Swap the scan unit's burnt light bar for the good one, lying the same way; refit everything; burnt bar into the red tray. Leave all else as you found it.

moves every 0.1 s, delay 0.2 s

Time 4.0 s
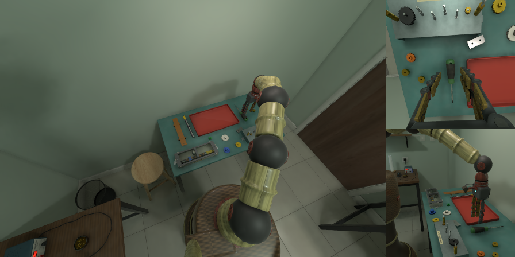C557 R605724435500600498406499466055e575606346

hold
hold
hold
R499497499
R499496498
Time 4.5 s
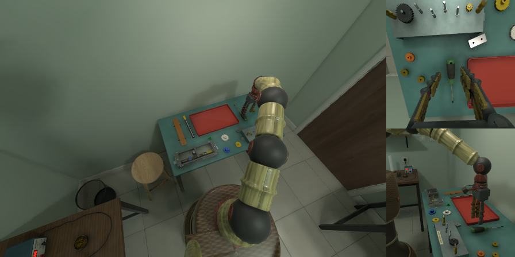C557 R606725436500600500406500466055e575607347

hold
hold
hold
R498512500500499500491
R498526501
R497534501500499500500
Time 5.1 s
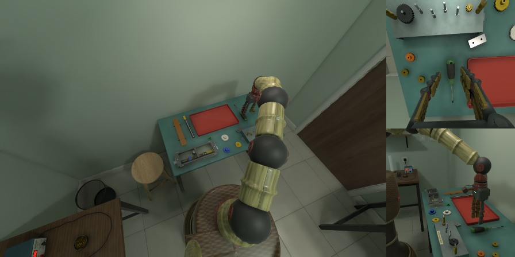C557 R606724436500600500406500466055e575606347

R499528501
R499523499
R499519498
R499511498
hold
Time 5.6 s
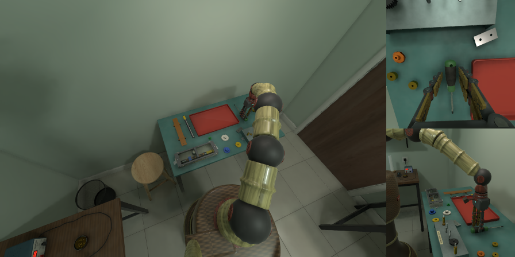C557 R605739437500600500406500465046e575617350

hold
hold
hold
R499498499
hold
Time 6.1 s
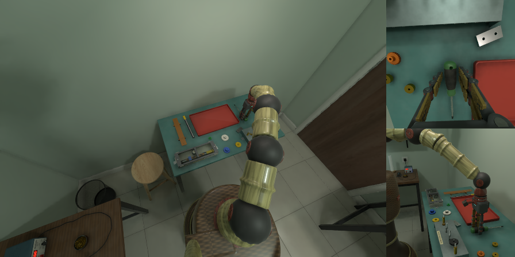C557 R605742437500600500406500465046e575619350

R498497498
hold
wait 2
R500498499500500500460
R500498499500500500460
R499498499500500500460
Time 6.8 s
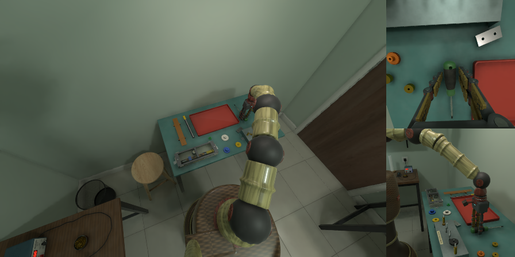C557 R605742437500600500406500465046e575619350

hold
hold
R499497498500500500461
hold
hold
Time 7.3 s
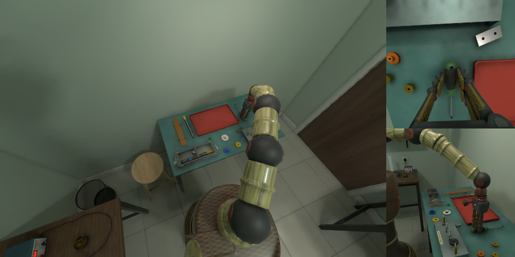C557 R605742437500600500406500465034e575619350

hold
hold
R500498499
hold
hold
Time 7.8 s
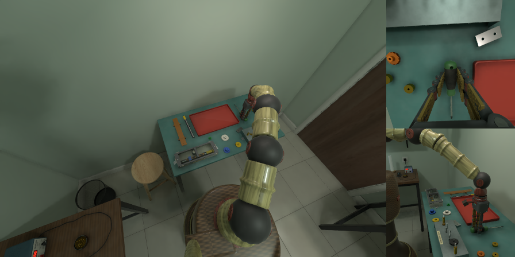C557 R605742437500600500406500465033e575619350

hold
R499480499
R496462497
R484451490501502500500
R468458477500504500500
R455472469500505500500
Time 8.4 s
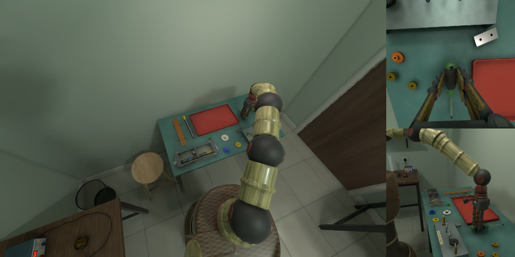C557 R604735436500600500406500465033e575614348

R449486466499506500500
R446496463499507500500
R446495464499507500500
R445494463500507501500
R445494463500507501500
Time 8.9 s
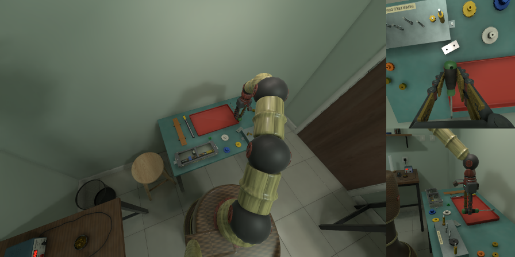C557 R583724422501600501403501474033e563590341

R446495462499507501500
R446494463499507501500
R446494464500507501500
R446495464500507500500
R446495463499507500500
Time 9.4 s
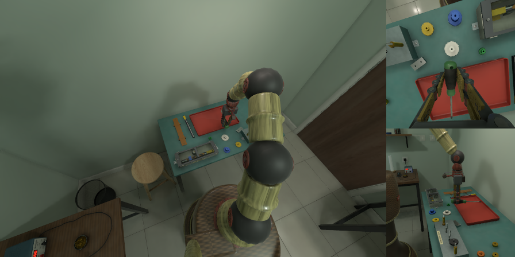C557 R556722404500600500401500486033e549576332

R446495463499507501500
R446495464500507501500
R447495464500507501500
R447494463500507501500
R447494464500507501500
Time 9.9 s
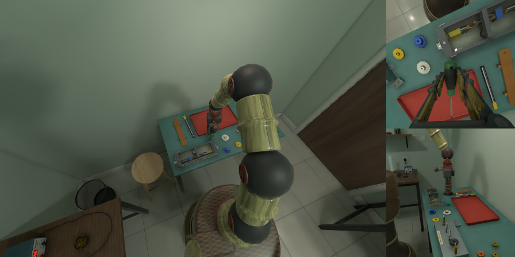C557 R528720386501600501400501499033e534567323

R447495464499507501500
R449496465499507501500
R456496471500506501500
R467496477500505501500
R482496488
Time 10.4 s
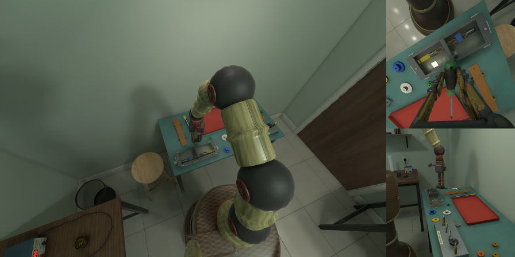C557 R501719368501600500401501512033e519562313

R494497496
hold
hold
hold
R501498499
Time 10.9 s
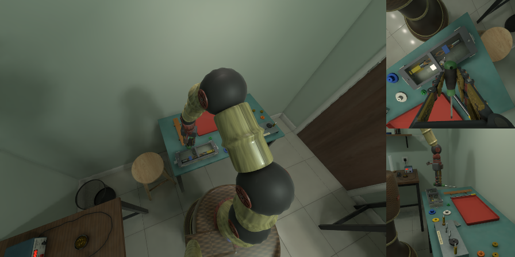C557 R492718362500600500401500516033e515561310

R502498499
R503498499
hold
hold
hold
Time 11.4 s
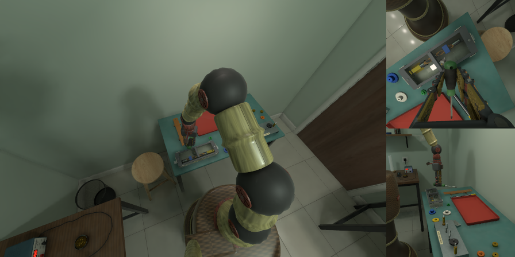C557 R492718362500600500401500516033e515561310

R486496492499508504500
R469492485497516507500
R455489478495523509500
R448487475493527511500
R445487474491529512500
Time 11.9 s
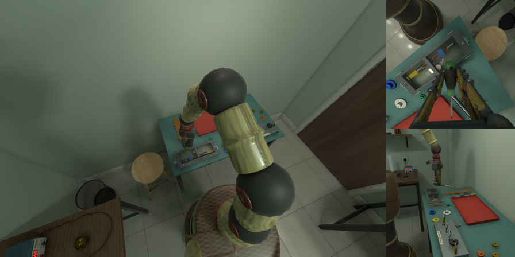C557 R486717359496600498404496527033e514560308

R444486474490529512500
R443486474489529512500
R443486474488528511500
R444486474486528511500
R447488475485526510500
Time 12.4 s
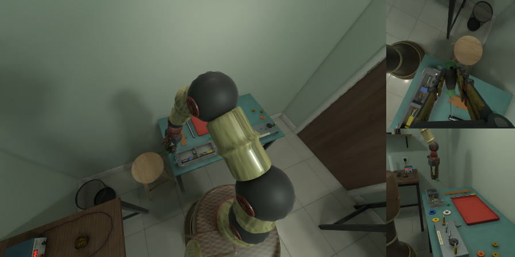C557 R458711346475596491429489570033e508559302

R458498479488521508500
R472508486492514505500
R487509493495507503500
hold
hold
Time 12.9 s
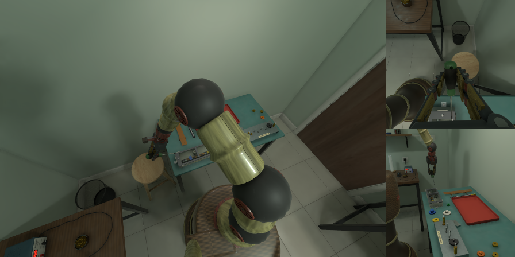C557 R435710336458589484463499593033e501562301

hold
R500513498
R500526499
R508520503501501499500
R517500508502501497500
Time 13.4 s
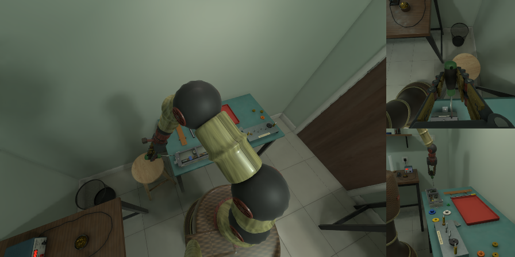C557 R433712336456588483464500593033e500564302

R524482508503500495500
R530477508504499490500
R529475509505499487500
R527478510506500485500
R528482511506500484500
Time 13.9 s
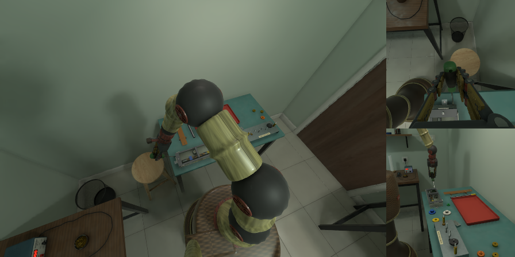C557 R441713339461591486465500594032e503562303

R532486510506500483500
R534489512507500482500
R534494511507500482500
R526499509505500486500
R517504506503500491500
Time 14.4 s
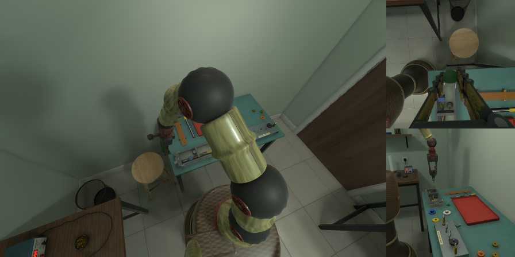C557 R456705344485599495465499594032e505553298

R509503503502500495500
R505502500
hold
hold
R498494498501504498500
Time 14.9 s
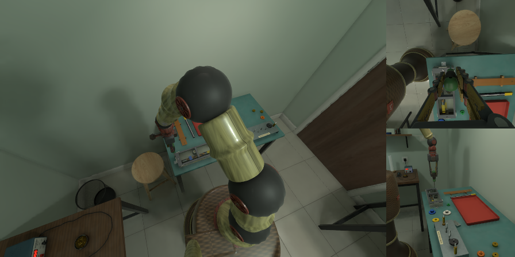C557 R463705348498600499465500594031e503553299

R493487497501510498500
R489479499500524499500
R489477501500538500500
R489477503500546500500
R489478503500547499500
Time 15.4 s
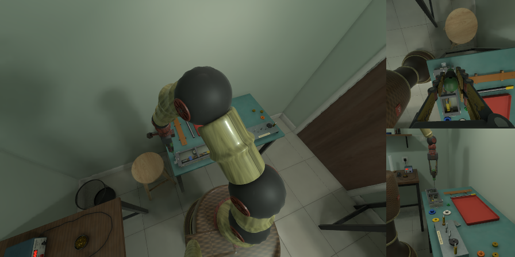C557 R461702347501600500481500598031e503551296

R490480504500542499500
R492483503500535499500
R497490501500521500500
R499495500
hold
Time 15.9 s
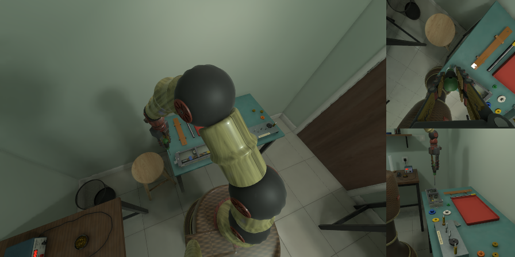C557 R455692349502600499553500585031e503549294

R501498499
R504498497
R517497489501500500500
R532497479
R540496474501500501500
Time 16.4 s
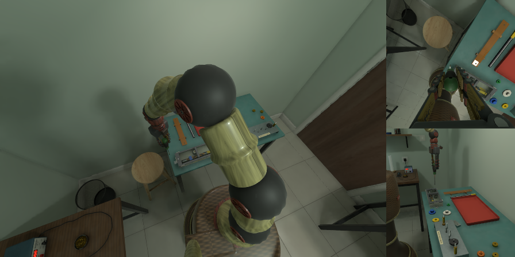C557 R455691349501600499559500581031e504548293

R537496477501500501500
R522497486
hold
hold
hold
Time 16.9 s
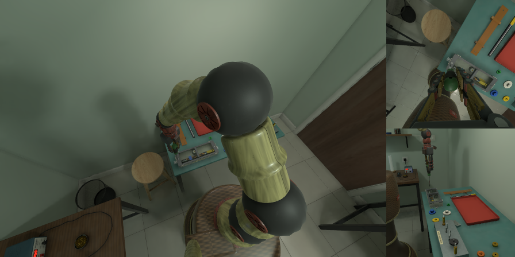C557 R469690340499600501559499581031e513542286

hold
R503497498
R503497498
R503497498
hold
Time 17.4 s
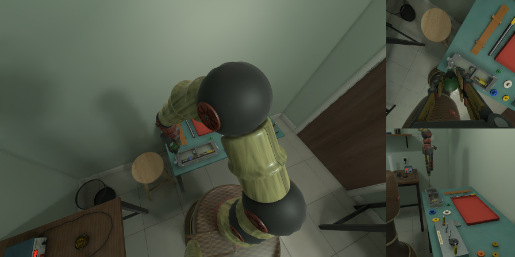C557 R470690339500600501559499581031e513542285

hold
R500503506
R499507512
R499508510
R500505504
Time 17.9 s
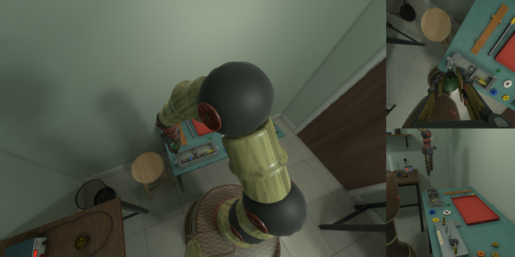C557 R470691340500600501559499581031e513543286

R501505499
R501506497
R501504498
hold
hold
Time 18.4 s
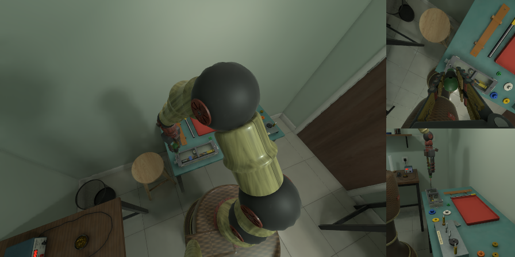C557 R469695342500600501559499581031e511545289

R501501497500476500500
R500501495500451501500
R501501494500438501500
R502501494500437501500
R503501494500437500500
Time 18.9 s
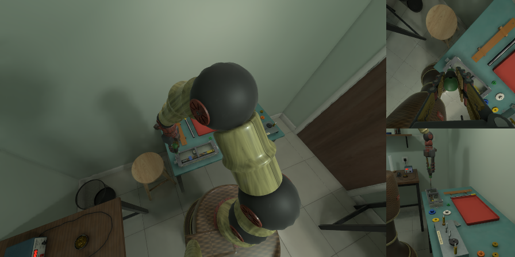C557 R469695342500600500530499595031e510545290

R503501495500437500500
R504500496500438500500
R505500496500438500500
R506500497500437500500
R506500498500437500500
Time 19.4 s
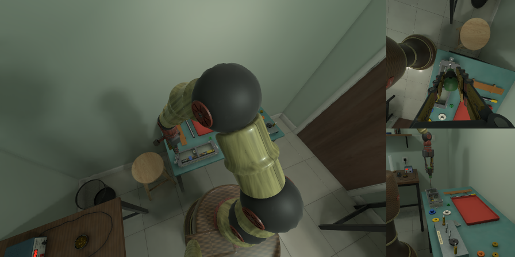C557 R470695340499600500428499570031e511545288

R506500499500438500500
R505500500500442500500
R504500500500462500500e497500505
R503500500500484500500e496500505
R502500499
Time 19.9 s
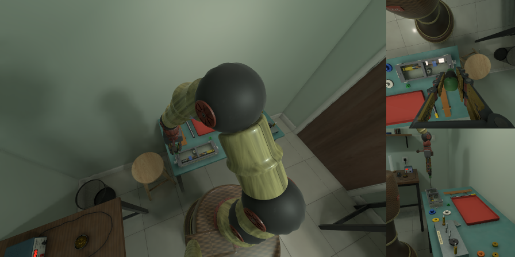C557 R472695339499600499405499469031e512544288

hold
R502500499501496500500
R503501499501476500500
R504501500500454500500
R505501502500442500500
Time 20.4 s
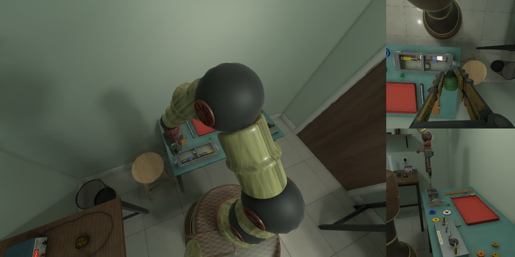C557 R472696339499600499411499455031e512545289

R504501503500439500500
R503501503500438500500
R502501503500438500500
R501501503500438500500
R500501503500438500500
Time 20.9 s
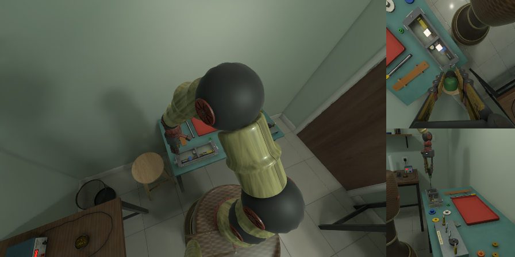C557 R473696341500600499485499401031e512545289

R499501503500438500500
R498501502500439500500
R498501501500439501500
R497501500500438501500
R497501499500438501500
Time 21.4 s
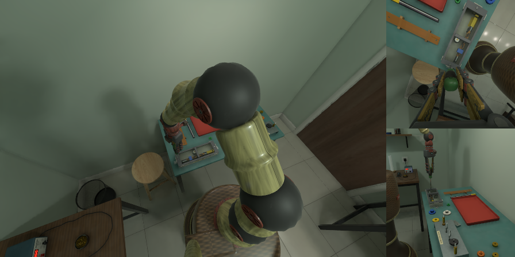C557 R472696343501600499581499441031e511546291

R497500499501442501500
R499497499501462501500
R501494499501489501500
R503494500501522500500
R505495499501547500500
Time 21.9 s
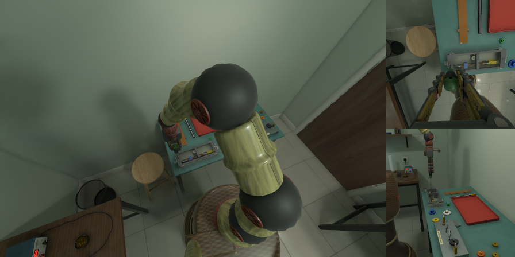C557 R471696343501600500594499533031e511546290

R506498498500559500500
R506498498500561500500
R505498497500562500500
R504498496500562500500
R504498495500562500500
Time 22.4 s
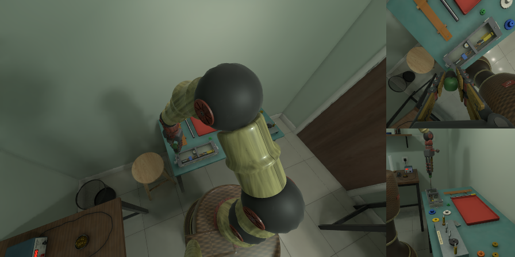C557 R472695343501600500592499460031e512545289

R503498494500562500500
R502498494501562500500
R501498494501562500500
R500498495500562500500
R499498495500562500500
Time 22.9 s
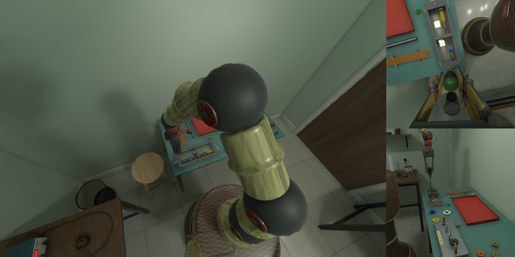C557 R473695341500600499506499400031e513545288

R498498496500562500500
R497498496500562500500
R497498497500562500500
R497498498501562500500
R496498500501562500500
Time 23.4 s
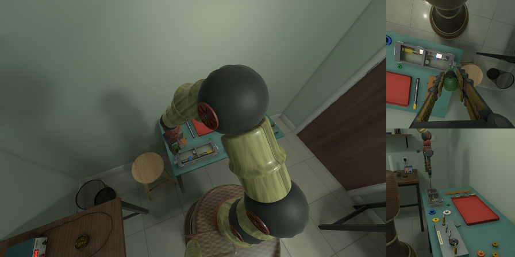C557 R472695339500600499414499449031e513545287

R496498500501562501500
R497499501501562501500
R498499502501562500500
R498498503500562500500
R498498503500558500500
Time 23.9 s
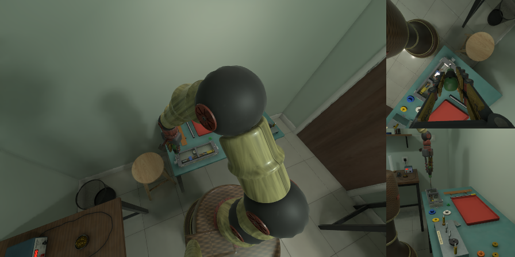C557 R470695339499600501416499554031e512545287

R500501502501538500500
R501504500501511500500
R502504497500478501500
R503501496500457501500
R503501496500465501500
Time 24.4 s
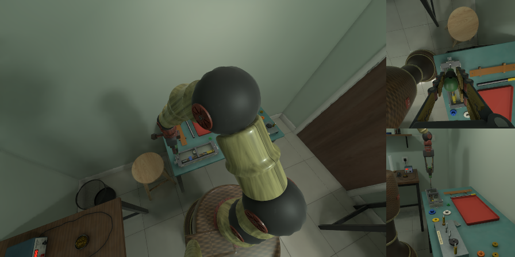C557 R469696341500600501476499597031e511546288

R501501498500484500500
hold
hold
R503501498500475501500
R505501497500451501500
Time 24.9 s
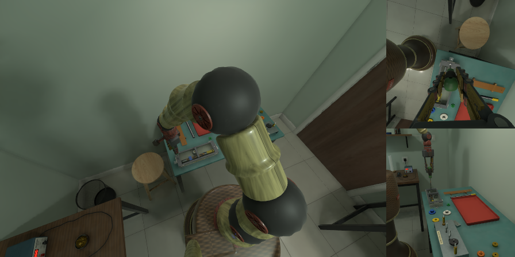C557 R469696340500600501439499579031e511546288

R506501497500439501500
R506501497500437500500
R505501498500437500500
R506501499500437500500
R506501501500437500500
